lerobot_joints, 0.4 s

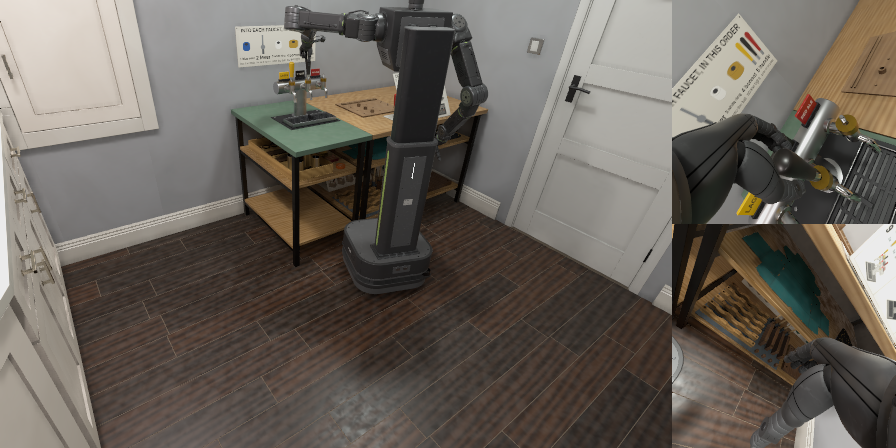R joints -40 13 0 84 0 -12 -1, 163 -299 660, -7 -19 -98, 99 13 -10, 81, tips 13 -10 103, 18 89 104, 3 90 105, -11 90 102, -24 88 86. L joints 98 67 -110 98 70 -45 36, 565 349 1084, -2 0 -100, -100 7 2, 37, tips 13 -15 104, 20 -64 106, 5 -64 105, -8 -34 56, -18 -33 50. Torso joints 862. Base. Camera -1662 829 1515, 80 -25 -55, -27 -96 5
{"right_j1.pos": -39.9, "right_j2.pos": 12.9, "right_j3.pos": 0.0, "right_j4.pos": 83.6, "right_j5.pos": 0.4, "right_j6.pos": -11.6, "right_j7.pos": -0.8, "right_grip.pos": 100, "right_thumb_x.pos": 12.7, "right_thumb_y.pos": -10.4, "right_thumb_z.pos": 103.3, "right_index_x.pos": 17.7, "right_index_y.pos": 89.0, "right_index_z.pos": 104.2, "right_middle_x.pos": 3.4, "right_middle_y.pos": 89.7, "right_middle_z.pos": 105.3, "right_ring_x.pos": -10.5, "right_ring_y.pos": 90.0, "right_ring_z.pos": 102.2, "right_little_x.pos": -23.6, "right_little_y.pos": 87.9, "right_little_z.pos": 85.7, "left_j1.pos": 97.6, "left_j2.pos": 67.5, "left_j3.pos": -110.4, "left_j4.pos": 98.1, "left_j5.pos": 70.2, "left_j6.pos": -45.4, "left_j7.pos": 36.4, "left_grip.pos": 46, "left_thumb_x.pos": 12.8, "left_thumb_y.pos": -14.6, "left_thumb_z.pos": 104.5, "left_index_x.pos": 20.4, "left_index_y.pos": -64.3, "left_index_z.pos": 105.8, "left_middle_x.pos": 5.5, "left_middle_y.pos": -63.8, "left_middle_z.pos": 105.3, "left_ring_x.pos": -7.9, "left_ring_y.pos": -33.9, "left_ring_z.pos": 55.6, "left_little_x.pos": -17.6, "left_little_y.pos": -32.7, "left_little_z.pos": 49.6, "t1.pos": 861.9, "forward.pos": 0.0, "left.pos": 0.0, "turn_left.pos": 0.0}

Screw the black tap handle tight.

{"right_j1.pos": -40.0, "right_j2.pos": 12.8, "right_j3.pos": 0.0, "right_j4.pos": 83.7, "right_j5.pos": 0.4, "right_j6.pos": -11.6, "right_j7.pos": -0.8, "right_grip.pos": 100, "right_thumb_x.pos": 12.5, "right_thumb_y.pos": -10.3, "right_thumb_z.pos": 103.3, "right_index_x.pos": 17.8, "right_index_y.pos": 89.0, "right_index_z.pos": 104.3, "right_middle_x.pos": 3.3, "right_middle_y.pos": 89.6, "right_middle_z.pos": 105.3, "right_ring_x.pos": -10.6, "right_ring_y.pos": 89.9, "right_ring_z.pos": 102.2, "right_little_x.pos": -23.7, "right_little_y.pos": 87.8, "right_little_z.pos": 85.8, "left_j1.pos": 97.7, "left_j2.pos": 62.4, "left_j3.pos": -110.8, "left_j4.pos": 102.1, "left_j5.pos": 52.5, "left_j6.pos": -64.4, "left_j7.pos": 79.9, "left_grip.pos": 46, "left_thumb_x.pos": 12.8, "left_thumb_y.pos": -13.9, "left_thumb_z.pos": 104.5, "left_index_x.pos": 20.4, "left_index_y.pos": -64.4, "left_index_z.pos": 105.8, "left_middle_x.pos": 5.5, "left_middle_y.pos": -64.6, "left_middle_z.pos": 105.3, "left_ring_x.pos": -8.0, "left_ring_y.pos": -33.9, "left_ring_z.pos": 55.8, "left_little_x.pos": -17.3, "left_little_y.pos": -32.7, "left_little_z.pos": 49.7, "t1.pos": 861.9, "forward.pos": 0.0, "left.pos": -0.1, "turn_left.pos": 0.0}
